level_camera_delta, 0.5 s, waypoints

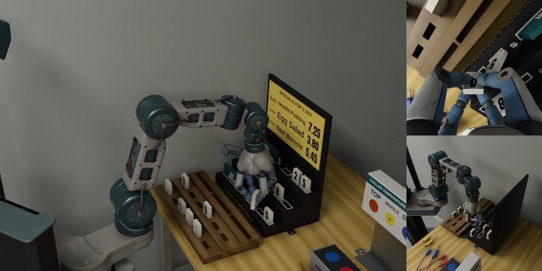R 163 992 1393, 7 100 -4, 94 -5 35, 20, tips 0 -20 156, 20 0 156, 0 18 156, -18 0 155. Base. Camera 1101, 0 49 87, 100 0 0

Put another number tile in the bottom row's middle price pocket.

R515518508501411483485t500506497i491498496m500493496r508498497 B500500500
